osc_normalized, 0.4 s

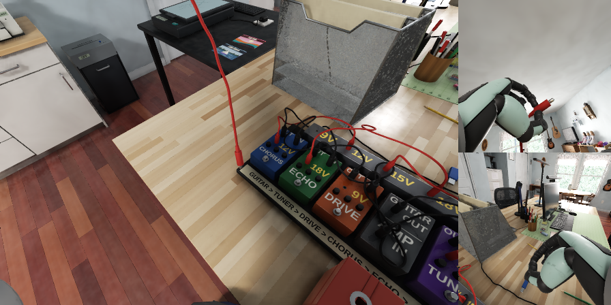R 496 -421 301, 27 58 -77, 91 -42 0, 0, tips 14 34 90, 16 44 91, 6 37 57. L 487 140 666, 19 -96 -23, -38 14 -91, 1, tips 16 -29 90, 17 -48 91, 5 -38 52. Base. Head 16 38. Camera 195 23 480, 59 22 -78, 27 -96 -6

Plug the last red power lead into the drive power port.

[0.000, 0.000, 0.000, 0.000, 0.000, 0.000, 1.00, 0.000, 0.000, 0.000, 0.000, 0.000, 0.000, 0.000, 0.000, 0.000, 0.000, 0.000, 0.000, 0.000, 0.000, 0.000, 1.00, 0.000, 0.000, 0.000, 0.000, 0.000, 0.000, 0.000, 0.000, 0.000, 0.000, 0.000, 0.000, 0.000, 0.000]
